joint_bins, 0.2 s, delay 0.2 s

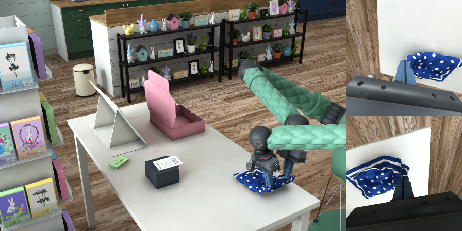R joints 123 21 -103 107 -74 73 -101, 677 111 89, 23 11 -97, -9 99 9, 2. L joints 130 27 -125 91 -47 90 54, 766 119 90, -24 7 -97, 8 -99 -9, 2. Torso joints 330. Base. Camera 1584 1092 954, -36 -83 -42, -91 40 -2

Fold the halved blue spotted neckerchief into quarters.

127 146 129 135 131 124 120 0 126 110 130 116 131 134 134 0 128 128 128 128
